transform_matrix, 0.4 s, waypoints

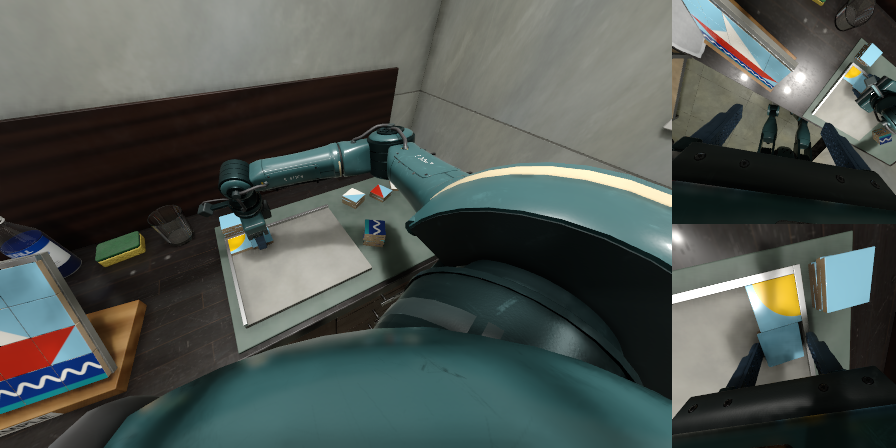R 520 -189 42, 20 -7 -98, 93 -29 21, 61. L 462 122 375, 0 0 -100, 1 -100 0, 110. Base. Head -45 46. Camera 86 -57 499, 49 -49 -72, -70 -71 0
right matrix: 0.296 0.935 0.195 0.520 0.955 -0.289 -0.066 -0.189 -0.006 0.206 -0.979 0.042; gripper: 0.061
left matrix: 1.000 0.008 -0.004 0.462 0.008 -1.000 0.003 0.122 -0.004 -0.003 -1.000 0.375; gripper: 0.110
base: 0.000 0.000 0.000
head: -0.779 0.802

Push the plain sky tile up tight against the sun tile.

right matrix: 0.296 0.935 0.195 0.528 0.955 -0.288 -0.067 -0.190 -0.006 0.206 -0.978 0.041
left matrix: 1.000 0.008 -0.005 0.462 0.008 -1.000 0.003 0.122 -0.004 -0.003 -1.000 0.375
